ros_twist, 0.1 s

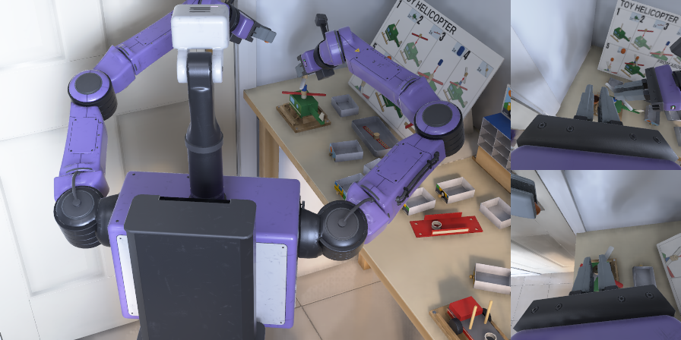R 664 -160 140, 63 40 -67, 54 -84 0, 14. L 690 -64 222, 51 -67 -54, -80 -60 0, 14. Base. Camera -968 -177 1074, 79 7 -61, 8 -100 0

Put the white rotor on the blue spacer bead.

right_twist: {linear: {x: 0.007, y: 0.001, z: -0.028}, angular: {x: 0.00, y: 0.00, z: 0.00}}
right_gripper: {position: 0.000}
left_twist: {linear: {x: 0.000, y: 0.000, z: 0.000}, angular: {x: 0.00, y: 0.00, z: 0.00}}
left_gripper: {position: 0.000}
cmd_vel: {linear: {x: 0.000, y: 0.000}, angular: {z: 0.00}}
